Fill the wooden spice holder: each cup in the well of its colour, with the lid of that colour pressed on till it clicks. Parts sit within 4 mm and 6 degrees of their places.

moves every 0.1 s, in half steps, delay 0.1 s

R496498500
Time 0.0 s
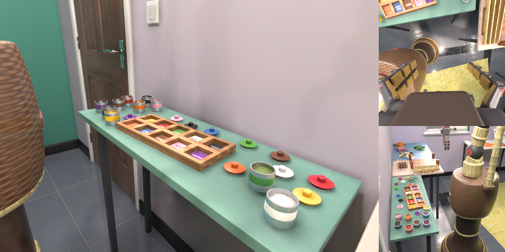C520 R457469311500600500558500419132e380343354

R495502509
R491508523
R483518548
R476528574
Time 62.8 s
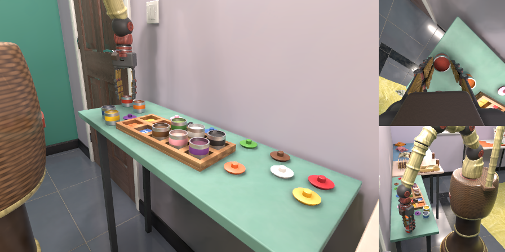C520 R435553490500600500599500486048e410397436

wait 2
R500484496
R503466492
R512442481
R522430462
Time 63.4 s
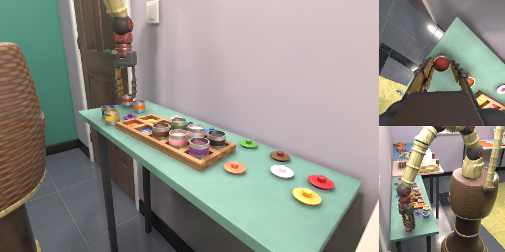C520 R436550490500600500599500486048e410395434

R537432442
R548446427500500500500
R555464418
R556476414
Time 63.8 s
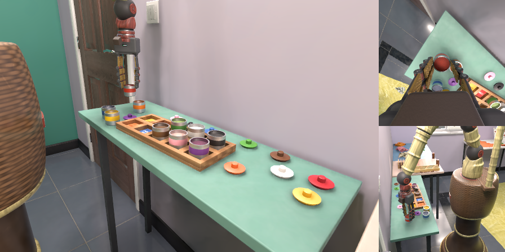C520 R443537479500600501599500486048e412384423

R556486412
R558490412
R558494412
R558496410
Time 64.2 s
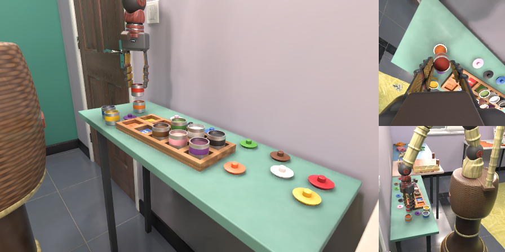C520 R455534461499600501599501486048e418379413

R558496410
R558498410
R558498410
R558500412
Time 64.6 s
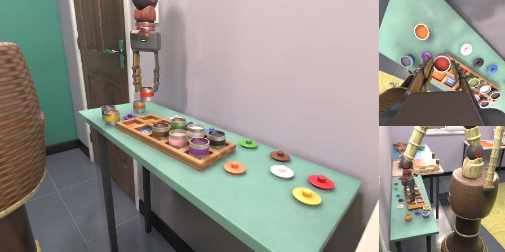C520 R468534442499600501599501486048e425377403

R555502418
R551508425
R538512446
R522514466
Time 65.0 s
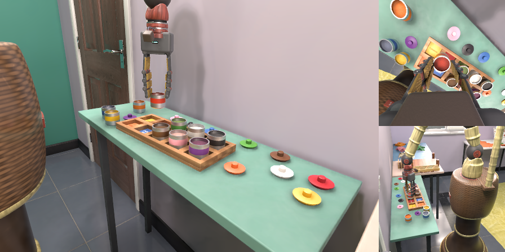C520 R479535425499600500599501486048e432377394

R510508485
hold
hold
hold
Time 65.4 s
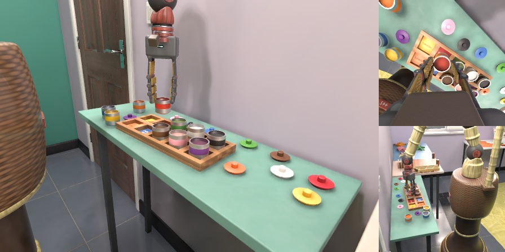C520 R483538420500600500599500486048e435379392

R500510500
R500524500
R500538498
R502542498
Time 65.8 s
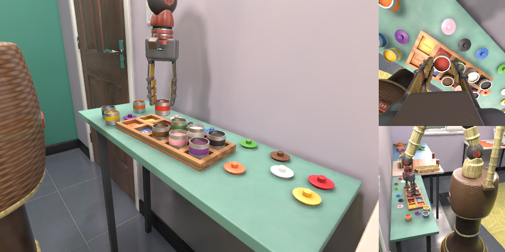C520 R483540420500600500599500486048e436381393

R500540498
R500528498
R500518500
R498512498
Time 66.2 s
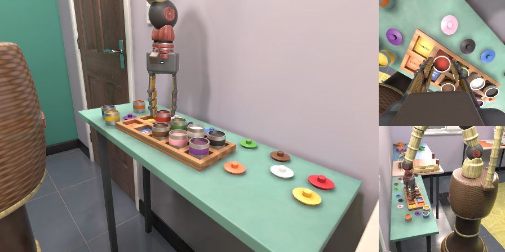C520 R483549421500600500599500486048e440387396

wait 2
R498498498
hold
R498498498500500500510
R498498498500500500509
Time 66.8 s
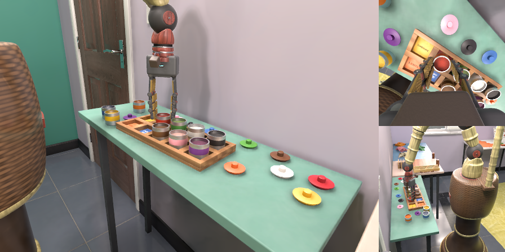C520 R483551421500600500599500486048e441388396

hold
hold
hold
hold
R500494498
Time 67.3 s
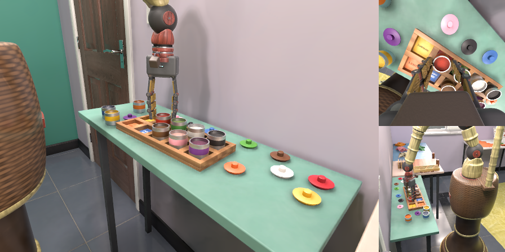C520 R483551420500600500599500486058e441389396

R500482498
R498464500
R494448501
R485442504
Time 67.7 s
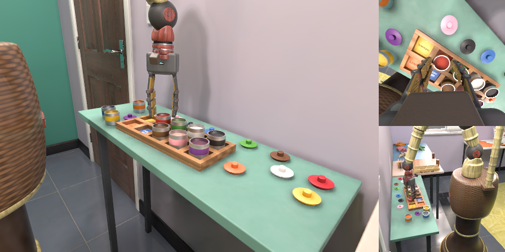C520 R483548421500600500599500486057e440386395

R460460516e473472509
R434484529e471482523
R413498539
R403498543
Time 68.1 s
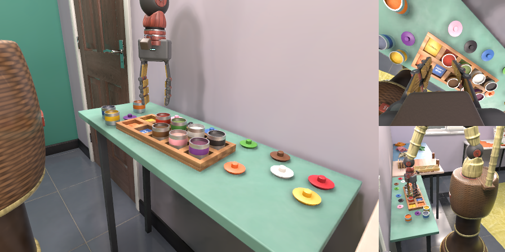C520 R475540424500600500599500486057e432379396

R396496545
R396496545
R399498543
R401500543
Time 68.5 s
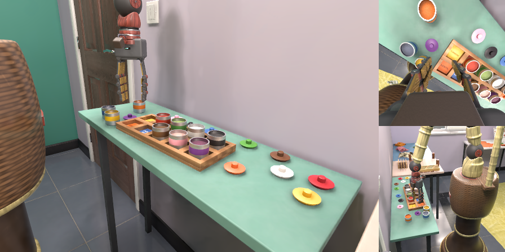C520 R454540434501600499599499486057e421376403

R405506542
R411512538
R437520525
R464520512
